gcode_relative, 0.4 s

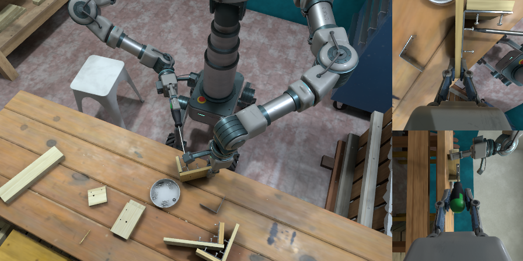R 464 -40 797, 83 56 0, -1 2 100, 30. L 628 136 778, 10 -14 -99, -84 -55 0, 8. Base. Camera 962 191 1574, -49 -16 -86, -33 94 2

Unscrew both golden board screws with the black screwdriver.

T1 G91 G1 X0.1 Y-0.5 Z-1.0 A-15.8 B-10.5 C1.5 S0.0
T2 G91 G1 X0.0 Y0.0 Z0.0 A0.0 B0.0 C0.0 S0.0
